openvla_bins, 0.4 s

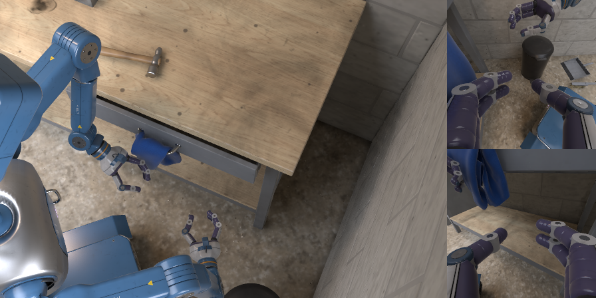R -71 216 1806, -14 -81 56, 99 -13 7, 40, tips 0 -29 146, 12 28 146, -12 28 146. L -258 105 1800, 68 62 39, -52 78 -34, 28, tips 0 23 145, 12 -21 146, -12 -25 146. Camera 2424, 1 -39 -92

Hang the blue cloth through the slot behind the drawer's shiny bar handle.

128 128 128 128 128 128 81 128 128 128 128 128 128 128 128 128 128 128 128 128 128 128 82 128 128 128 128 126 128 128 129 128
